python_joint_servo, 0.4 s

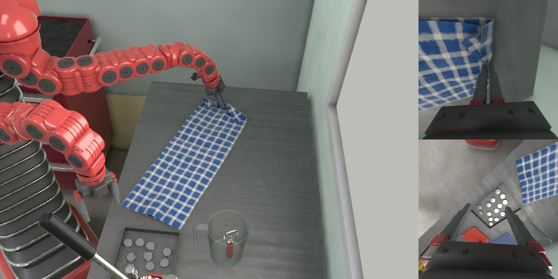R joints -27 37 -2 1 1 -38 30, 644 127 230, 0 0 -100, 0 100 0, 80. L joints 49 30 15 -2 3 -20 -54, 338 824 25, 11 33 -94, -46 85 25, 5. Torso joints 729. Camera 1349 -79 1184, -54 45 -71, 63 78 1
right.servo_j([-0.465, 0.638, -0.027, 0.013, 0.019, -0.656, 0.522])
right.gripper.move(0.080)
left.servo_j([0.860, 0.524, 0.261, -0.037, 0.059, -0.355, -0.942])
left.gripper.move(0.005)
torso.move(0.729)

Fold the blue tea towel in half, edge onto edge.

right.servo_j([-0.493, 0.637, -0.009, 0.013, 0.006, -0.656, 0.503])
right.gripper.move(0.048)
left.servo_j([0.802, 0.547, 0.335, -0.073, 0.073, -0.284, -1.063])
left.gripper.move(0.048)
